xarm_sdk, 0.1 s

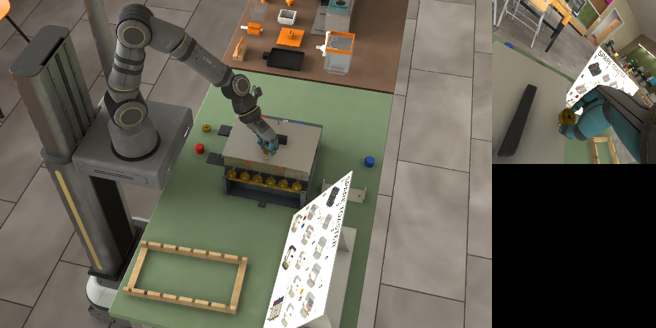R 455 50 193, 0 0 -100, 87 -49 0, 15, tips 13 20 104, 13 57 106, 5 37 55. Base. Camera 730 -1027 1458, -19 61 -77, 96 27 -3
arm.set_servo_cartesian([455.4, 50.2, 193.4, 179.8, -0.2, 60.7])
arm.set_gripper_position(154)
arm.move_thumb(12.9, 19.7, 104.4)
arm.move_index(12.5, 56.7, 105.6)
arm.move_middle(5.4, 37.0, 54.9)
base.move(0.0, 0.0, 0.0)

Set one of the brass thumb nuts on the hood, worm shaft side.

arm.set_servo_cartesian([452.1, 43.8, 193.2, 179.5, -0.9, 60.2])
arm.set_gripper_position(1)
arm.move_thumb(13.4, 24.9, 103.4)
arm.move_index(13.2, 51.2, 104.5)
arm.move_middle(5.4, 37.1, 54.7)
base.move(0.0, 0.1, 0.0)
